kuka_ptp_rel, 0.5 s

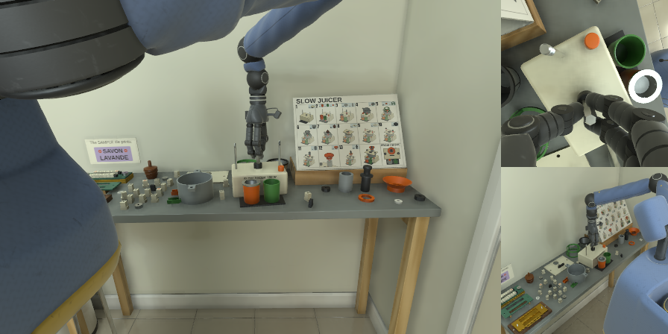R joints 110 34 -121 94 -71 18 -20, 815 -244 147, -7 0 -100, -97 22 7, 0, tips 0 -11 176, 15 11 178, -15 10 178. Torso joints 726. Base. Camera -116 -451 426, 91 24 -33, 24 -97 -4

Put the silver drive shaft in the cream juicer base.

PTP_REL {A1 -1.03, A2 0.00, A3 -0.07, A4 -0.20, A5 0.59, A6 -0.81, A7 -0.02}
